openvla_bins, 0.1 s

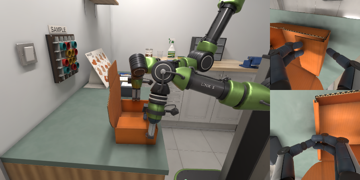R 4 56 785, -4 89 46, 0 46 -89, 0, tips 0 -7 127, 12 1 126, -12 1 127. L 50 147 568, -16 69 71, -7 71 -70, 58, tips 0 38 135, 12 -38 137, -12 -36 136. Base. Camera 1240, 3 -93 -38

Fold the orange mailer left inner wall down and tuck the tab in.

128 128 128 128 128 128 1 128 128 128 128 128 128 128 128 128 128 128 128 128 128 128 118 128 128 128 128 128 128 128 128 128 128 128 128
